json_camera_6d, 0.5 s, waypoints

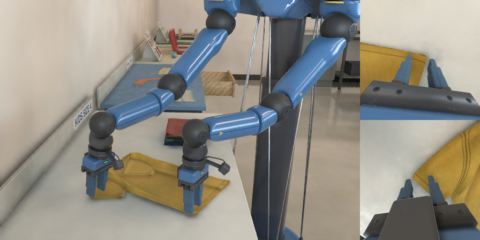R -262 215 1167, -17 91 39, 51 -26 82, 37. L 37 246 1087, -2 95 31, -51 26 -82, 37. Base. Camera 605, 2 -95 -31
{"right": {"position": [-0.262, 0.215, 1.167], "rotation": [-0.846, -0.334, 0.416, 0.506, -0.258, 0.823], "gripper": 0.037}, "left": {"position": [0.037, 0.246, 1.087], "rotation": [0.863, 0.174, -0.475, -0.505, 0.259, -0.823], "gripper": 0.037}, "base": [0.000, 0.000, 0.000]}

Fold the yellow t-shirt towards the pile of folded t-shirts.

{"right": {"position": [-0.263, 0.222, 1.182], "rotation": [-0.855, -0.285, 0.434, 0.506, -0.267, 0.821], "gripper": 0.037}, "left": {"position": [0.035, 0.263, 1.096], "rotation": [0.863, 0.174, -0.475, -0.505, 0.267, -0.821], "gripper": 0.037}, "base": [0.000, 0.000, 0.000]}
